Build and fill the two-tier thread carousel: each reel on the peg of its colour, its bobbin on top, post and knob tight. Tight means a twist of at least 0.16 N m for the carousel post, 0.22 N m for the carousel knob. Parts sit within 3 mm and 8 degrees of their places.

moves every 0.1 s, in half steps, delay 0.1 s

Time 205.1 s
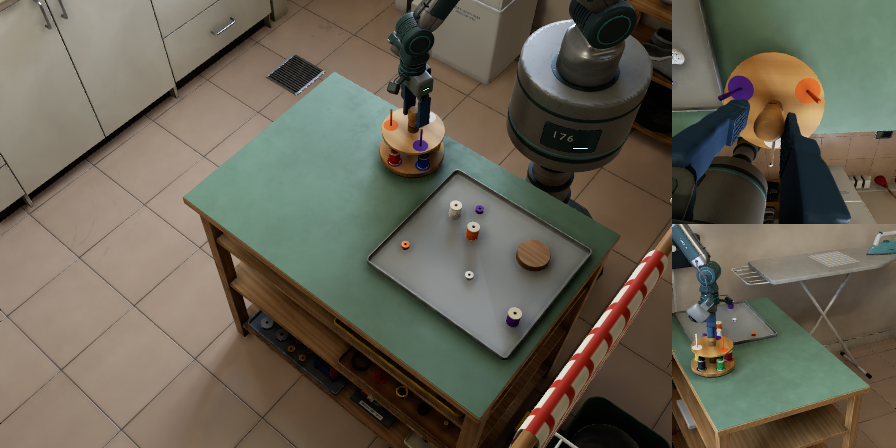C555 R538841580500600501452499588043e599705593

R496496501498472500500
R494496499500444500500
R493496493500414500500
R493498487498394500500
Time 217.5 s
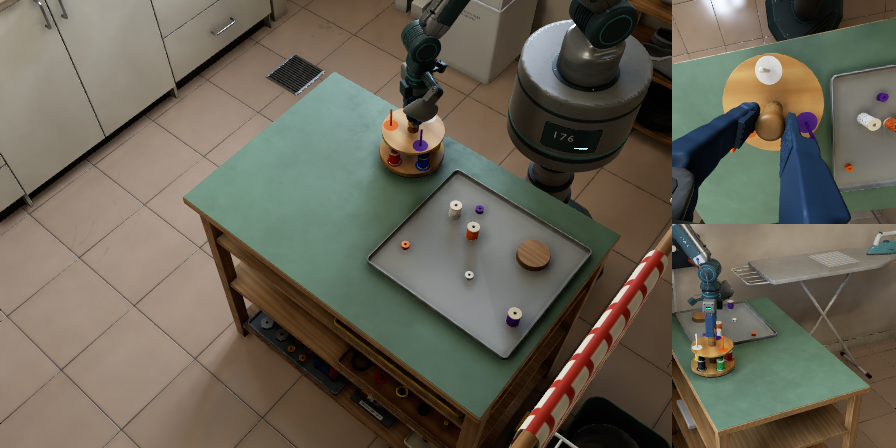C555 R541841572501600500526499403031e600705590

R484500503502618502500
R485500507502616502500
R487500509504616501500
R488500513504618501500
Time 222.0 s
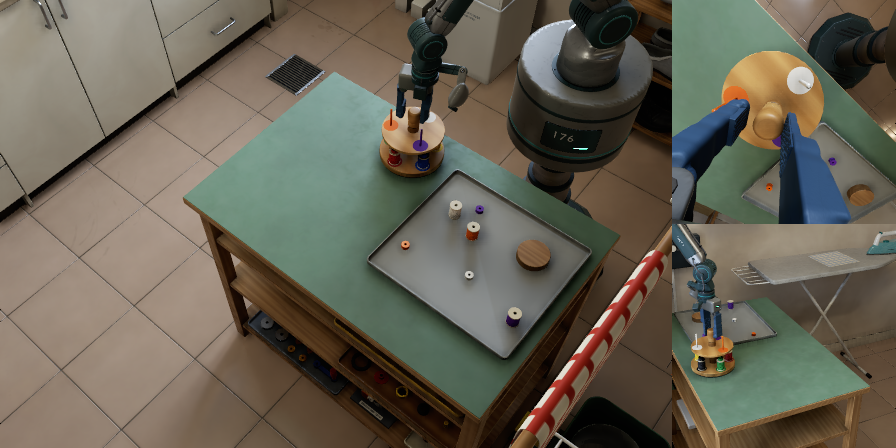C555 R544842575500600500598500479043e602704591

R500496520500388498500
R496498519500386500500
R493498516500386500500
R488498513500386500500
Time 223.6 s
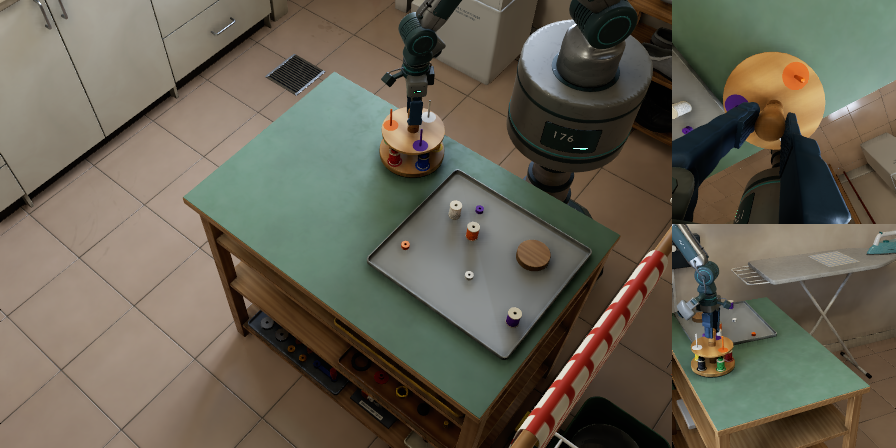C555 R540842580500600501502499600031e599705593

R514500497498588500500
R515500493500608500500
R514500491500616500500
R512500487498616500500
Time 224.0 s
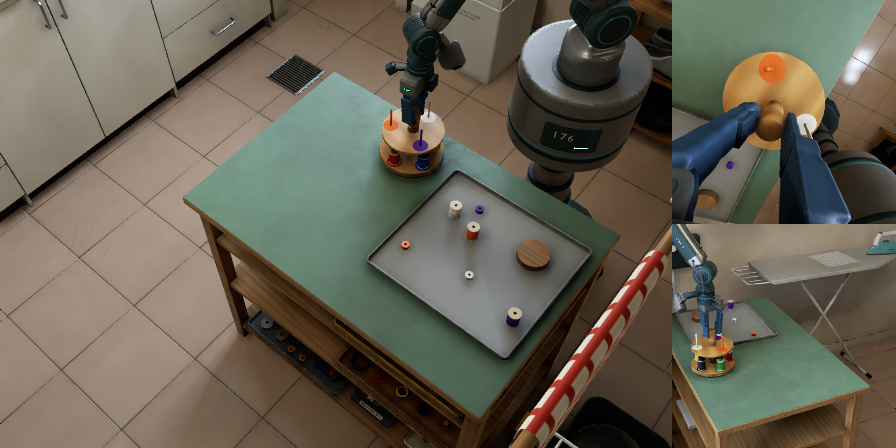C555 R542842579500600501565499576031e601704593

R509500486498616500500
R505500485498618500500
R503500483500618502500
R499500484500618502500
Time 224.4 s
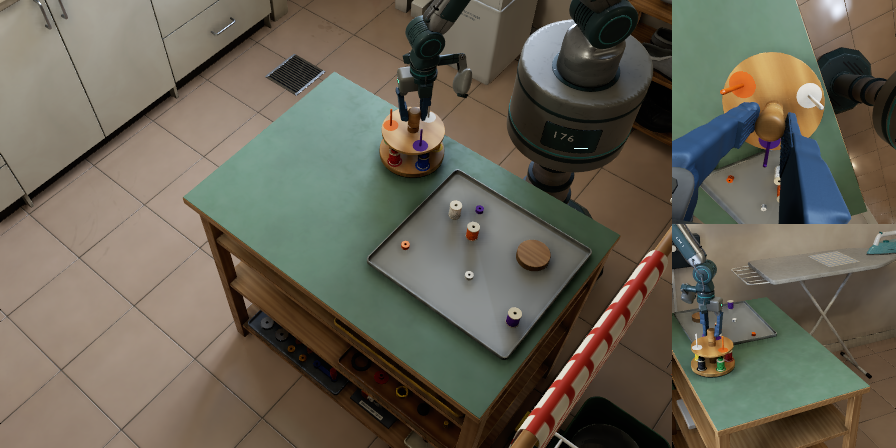C555 R544842576501600501600499500031e601704592

R495500485498618502500
R491500487498616502500
R488500490500616502500
R486500493500618502500
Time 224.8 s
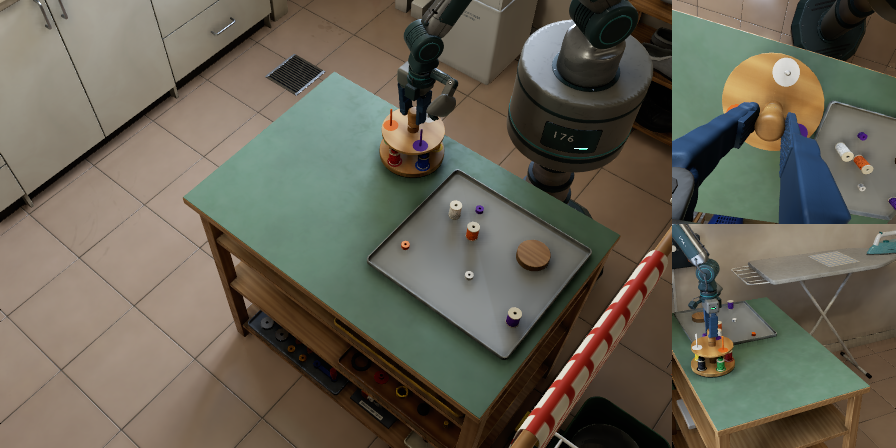C555 R543842573501600500564499423031e601705590

R485500495501618504500
R484500499503618504500
R484500503502616502500
R485500507502616502500
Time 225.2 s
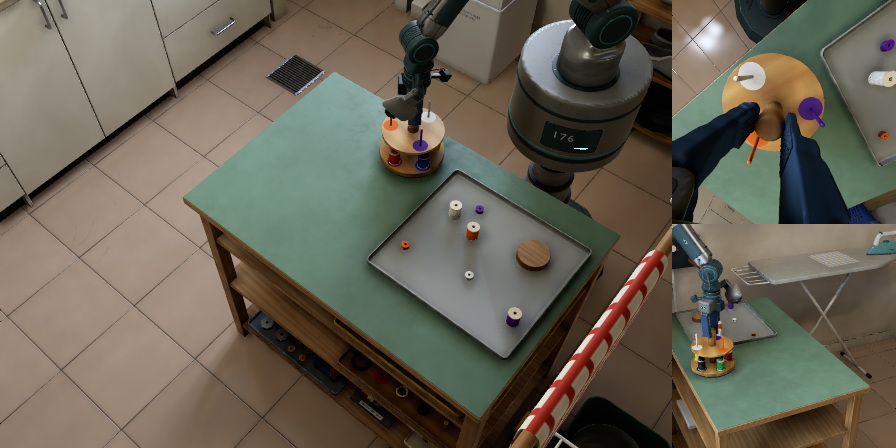C555 R539842572501600499482499402031e599706590

R486500511504618501500
R488500513504618501500
R491500516504618499500
R495500517504616499500
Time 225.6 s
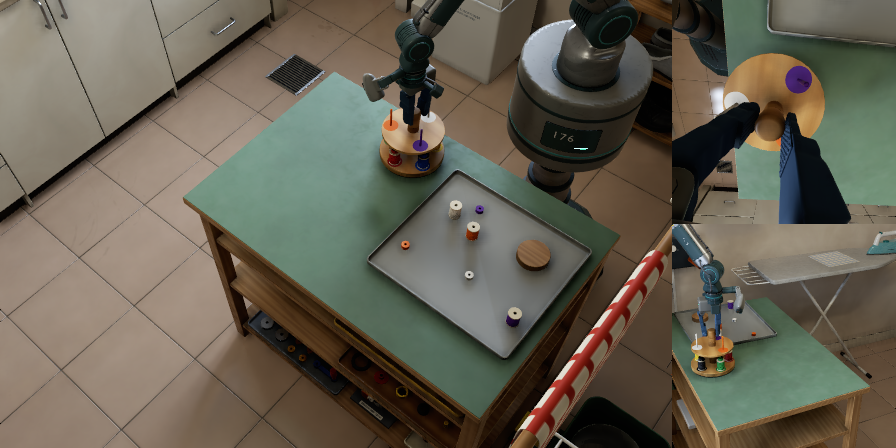C555 R536842574499600499413499450031e598707590

R500500518502616500500
R502500518502618498500
R506500517502618498500
R509500516502614498500
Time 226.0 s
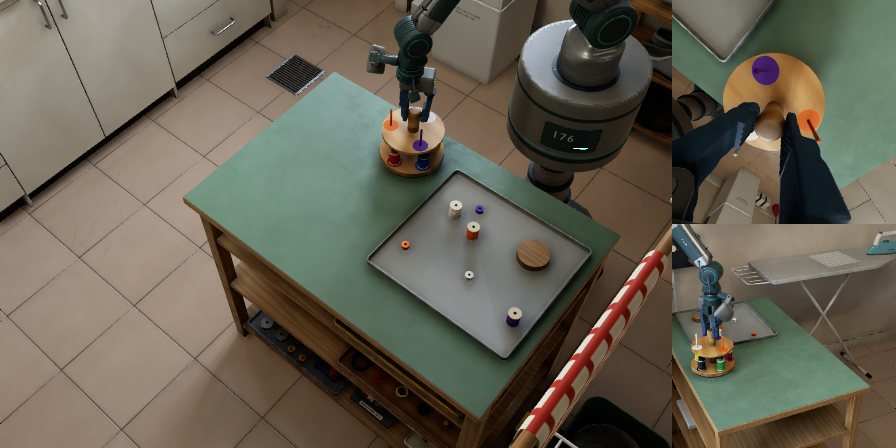C555 R536842577499600500406499534031e598707592

R511500512502604498500
R510500510500586498500
R507500505500550498500
hold
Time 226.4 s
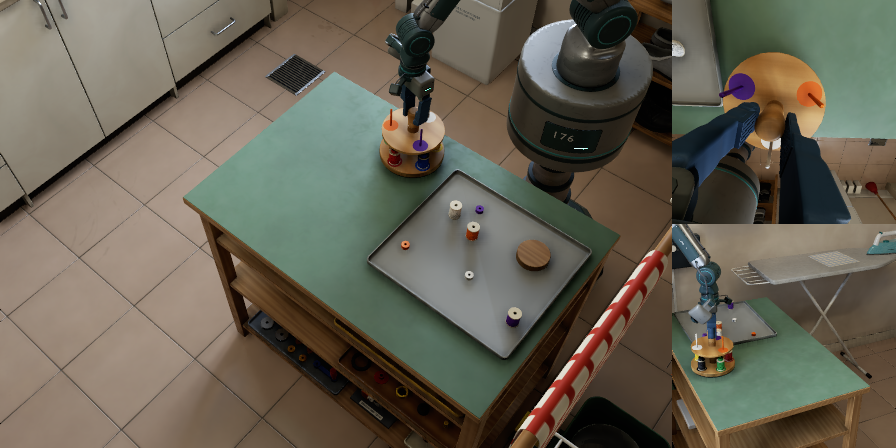C555 R538842579499600500450500587031e598706593

R502500502
hold
R502500502500500500511
hold
hold
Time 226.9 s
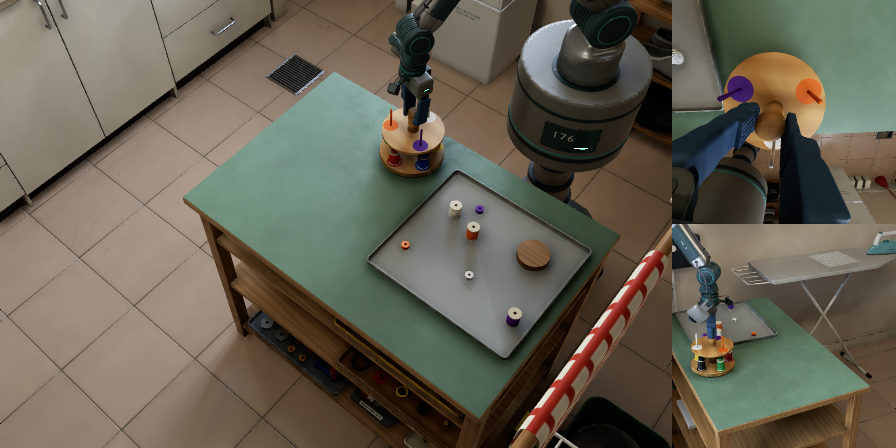C555 R538842579500600501452499588031e598706593

hold
R502498500498498500500
R500496500498482500500
R496496501500460500500
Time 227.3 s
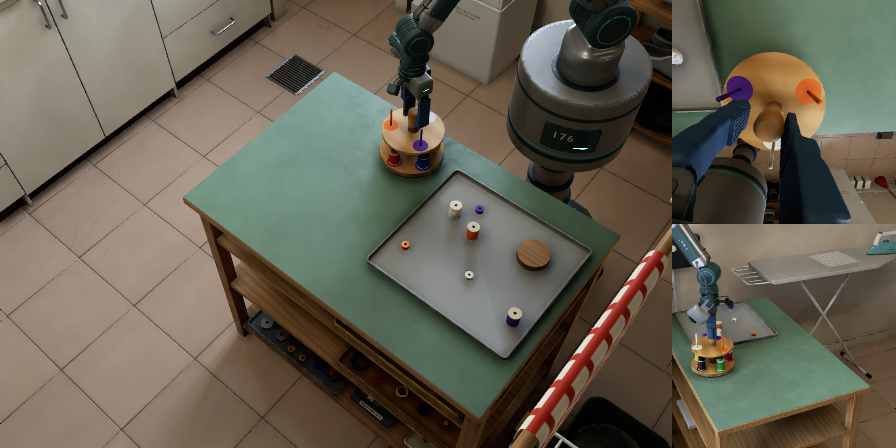C555 R538842580500600500452500588043e598706593

R491496498500428500500
R490496490500400500500
R493498485498388500500
R499498484498386500500
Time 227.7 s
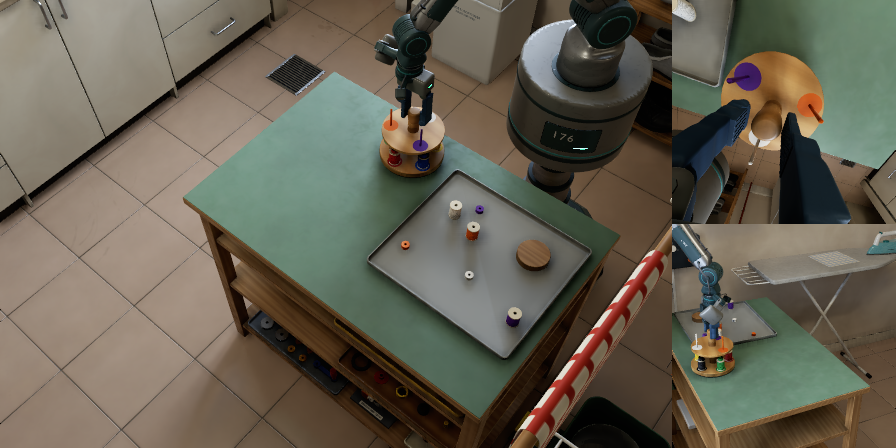C555 R536842578500600501416500554043e597707592

R503498485498386500500
R505496483498386500500
R507496484498388500500
R511496485498388500500
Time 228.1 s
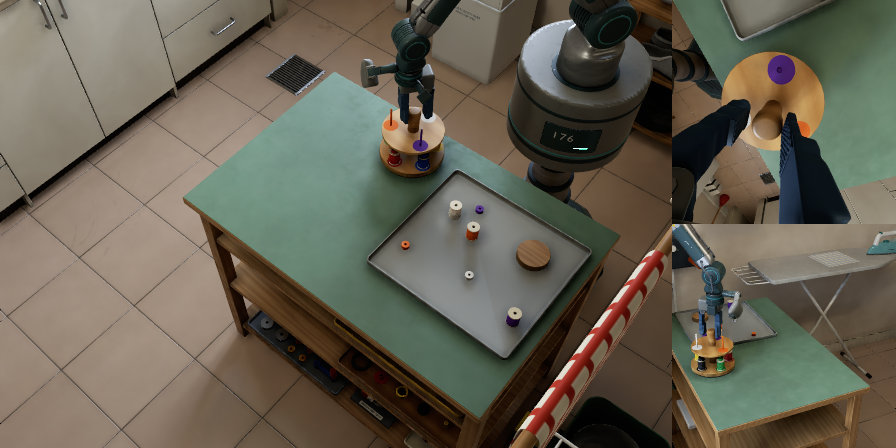C555 R535842575500600500404500472043e597707590

R516498489498386500500
R519498492498386500500
R519498494498388500500
R520496498498388500500
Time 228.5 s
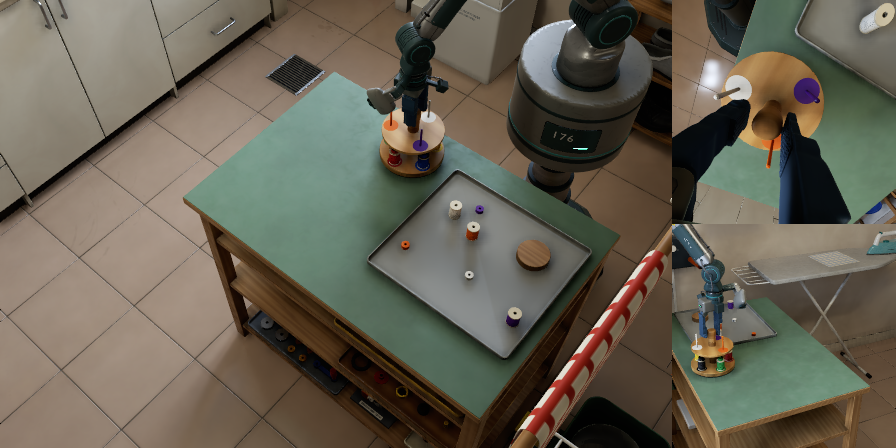C555 R538842572500600500457500410043e598707589

R521496502498386500500
R520496506500386500500
R518498511500388500500
R517498513500388498500
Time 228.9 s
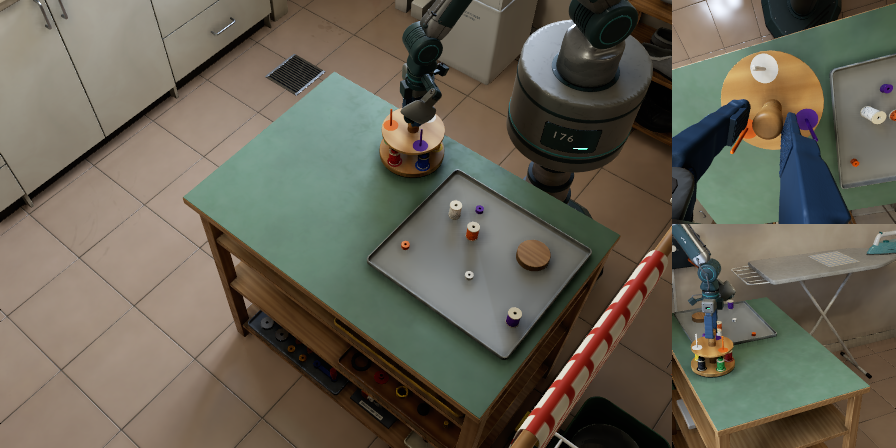C555 R542842572500600500539500408043e601705589

R513498516500386498500
R512498518498386500500
R508498519498386500500
R502496520500386500500
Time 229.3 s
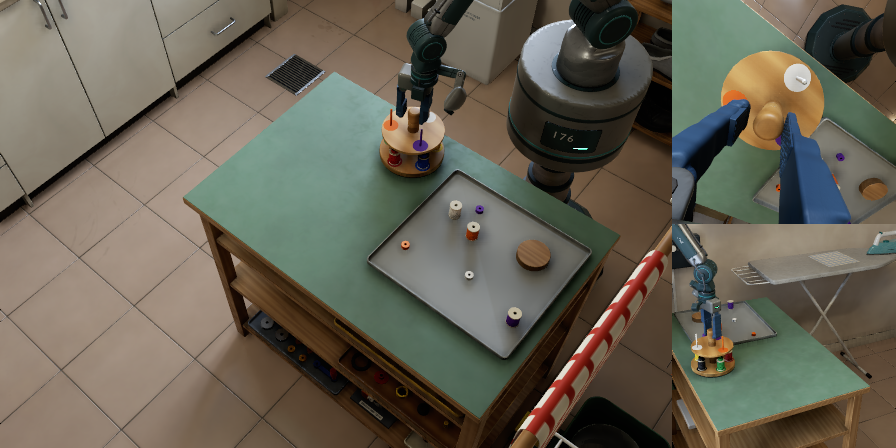C555 R544842575500600500595500468043e602704591

R498498519500386500500
R495498517500388500500
R493498516500388500500
R489496515500386500500
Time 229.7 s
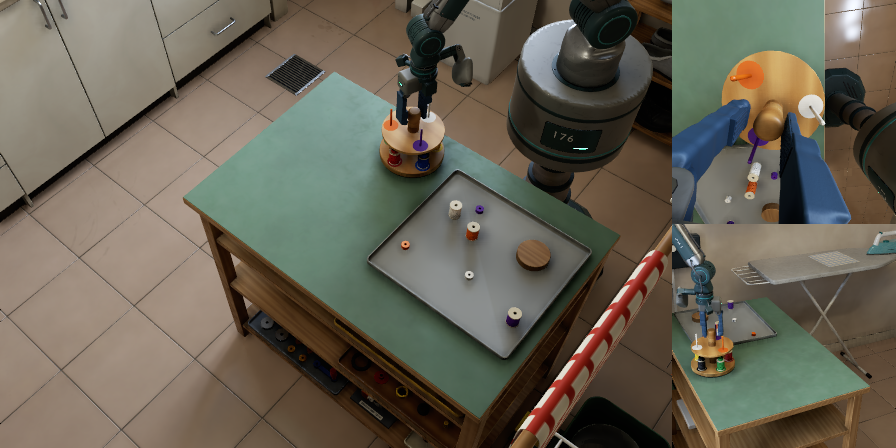C555 R544842578500600499587500550043e601704593

R486496513500386500500
R487498509500392500500
R492498502500420502500
R495498497500452502479
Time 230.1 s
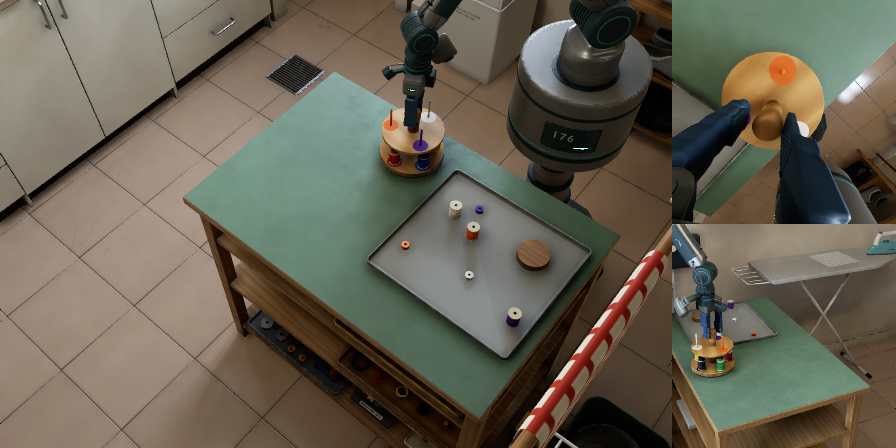C555 R541842581501600500521500598043e600705594

R499498496500478502500
R500498500
R502498500500500500500
hold
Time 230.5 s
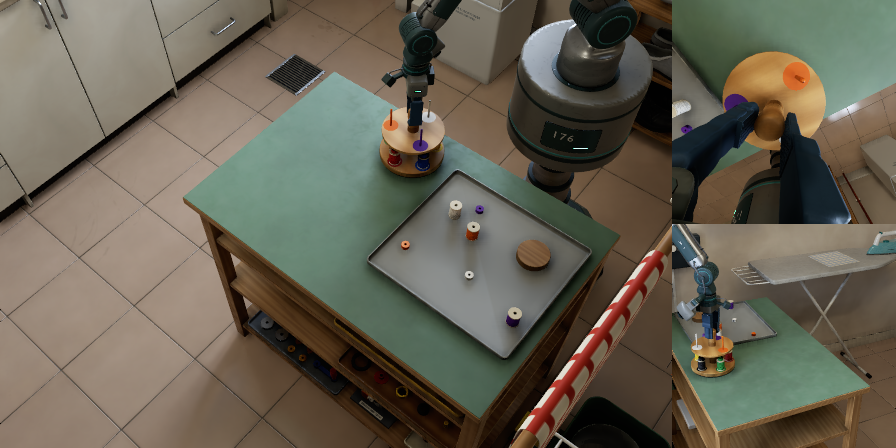C555 R540842580500600500498500600032e599705593

hold
R502498502498506500500
R506498501498530500500
R510498500498558500500
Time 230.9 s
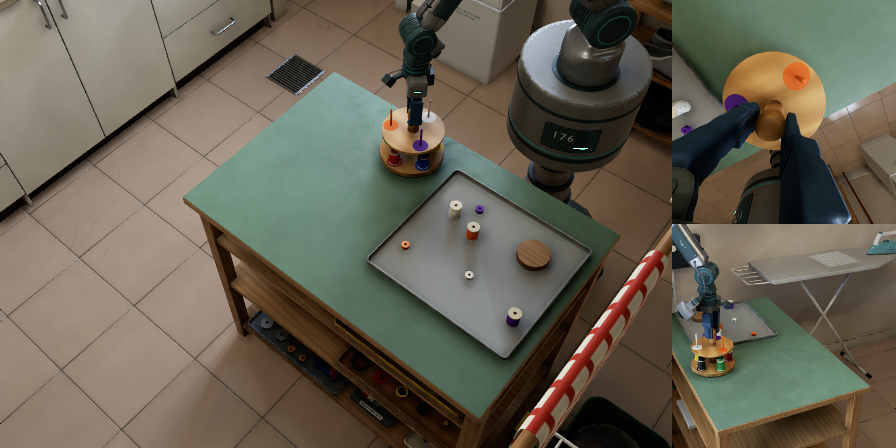C555 R540842580500600501500499600031e599705593

R512498498500586500500
R513500495500604500500
R514500491498612500500
R512500489500616500500
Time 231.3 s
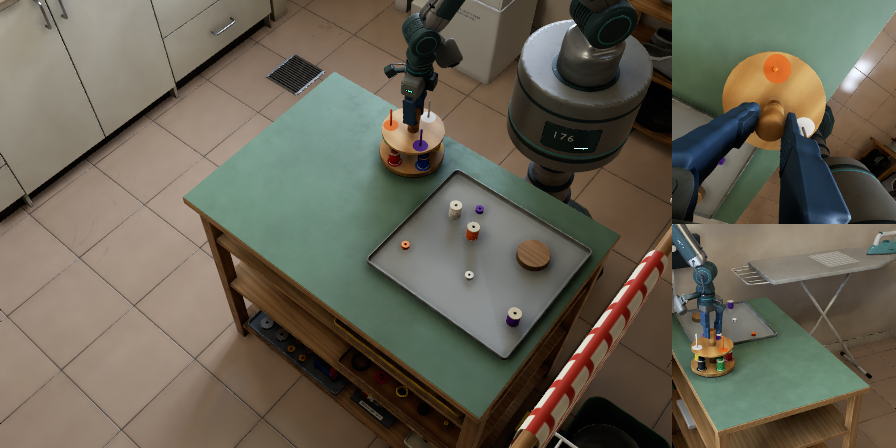C555 R542842579500600501555499583031e600705593

R509500486500616500500
R505500487498614500500
R503500485498614500500
R499500484500616502500
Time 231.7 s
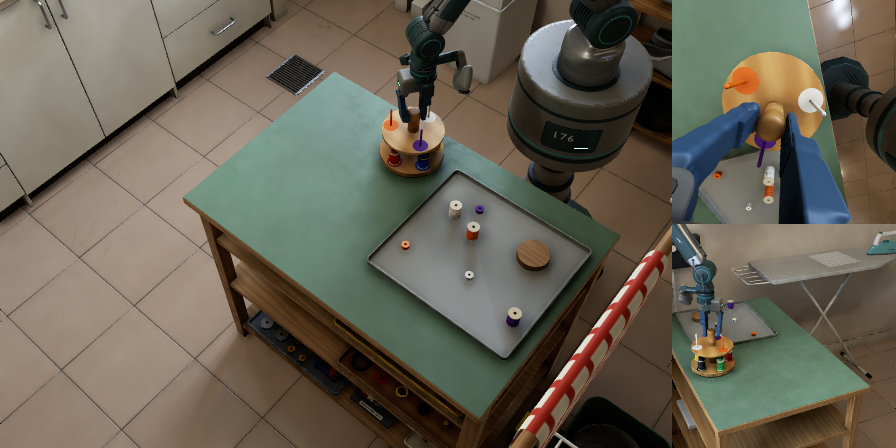C555 R544842577500600501599499513031e601704591

R495500485500616502500
R493500487498614502500
R490500490498614502500
R488500492500614502500
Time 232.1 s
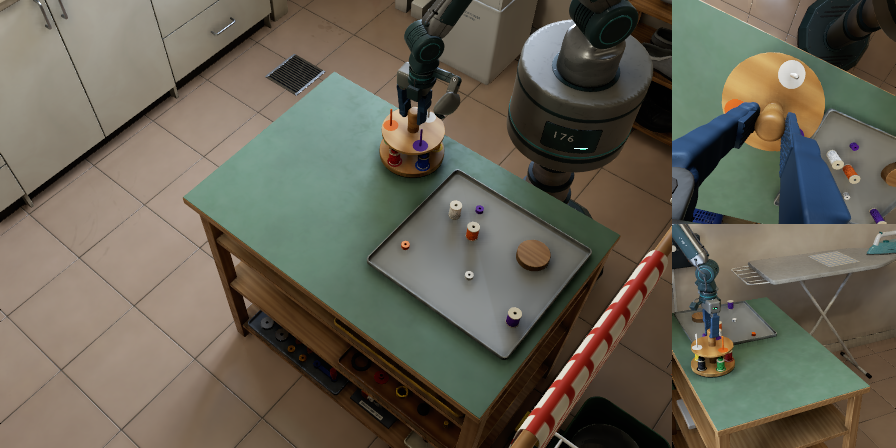C555 R543842574501600500575500433031e600705590

R487500495500614502500
R485500499500616502500
R484500501502616502500
R485500505502612502500
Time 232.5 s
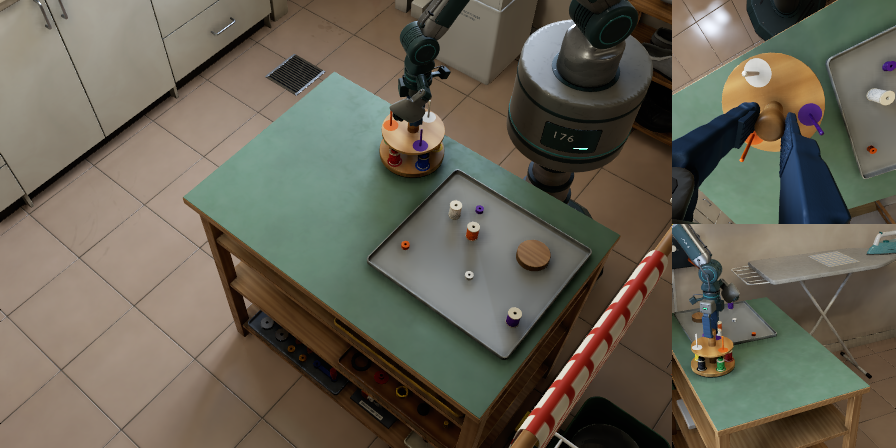C555 R540842572501600499498499400031e599706590

R487500509502602502500
R489500508502590502500
R494500509504578501500
R496500509504570499500
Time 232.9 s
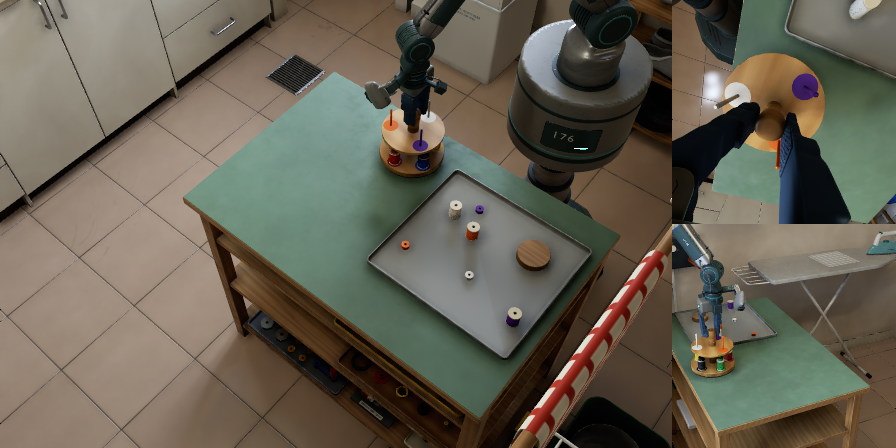C555 R537842573500600499430499429031e598707590

R498500509502562500500
R498500509500552500500
R499500506500532500500
hold
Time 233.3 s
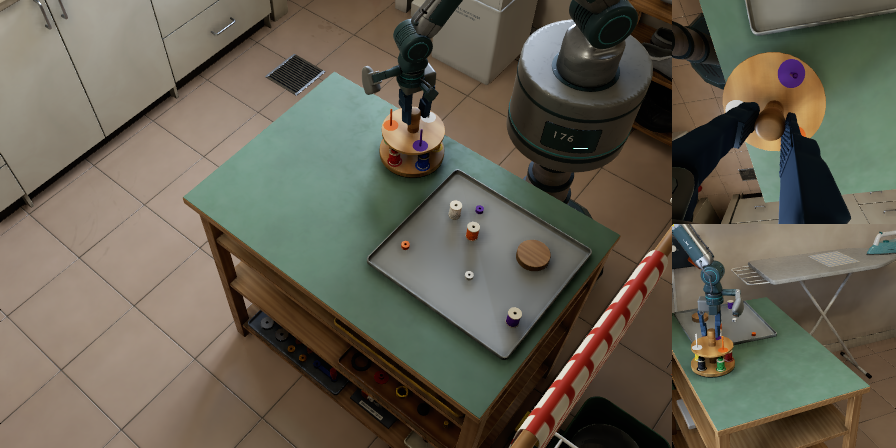C555 R536842575500600500406500465032e597707591

R502500500
hold
R502500500500504500510
R502500500500504500509
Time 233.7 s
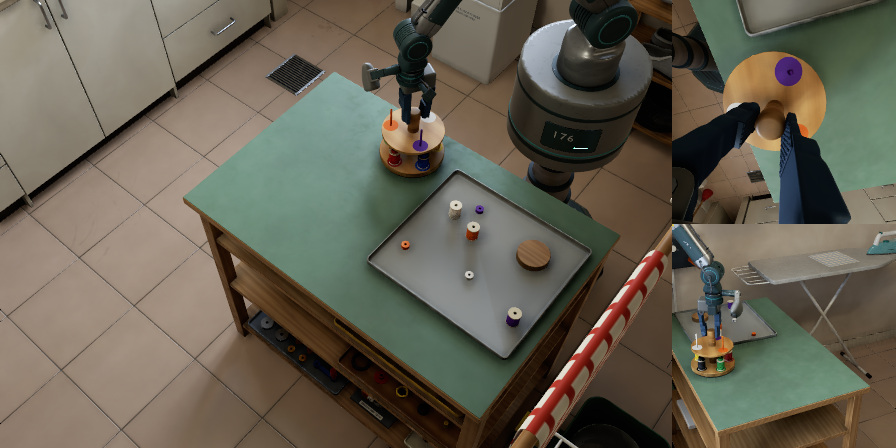C555 R536842575500600500405500470031e597707591

hold
hold
hold
R502496502500500500500
